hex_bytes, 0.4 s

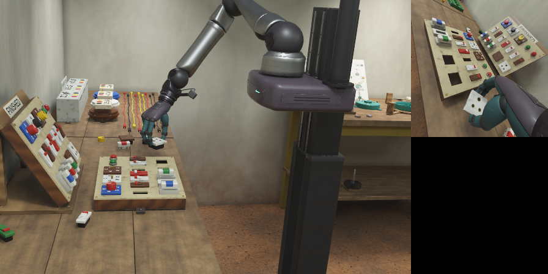R -146 473 1528, 0 100 0, -66 0 -75, 49, tips 15 13 124, 23 76 126, 6 77 126, -10 42 57, -22 42 51. Base. Camera 559, 2 28 96, 100 -6 0

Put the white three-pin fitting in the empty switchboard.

9B28DA8007FB7F1B5AA57800800800800800800800800800800800800800800800800800800
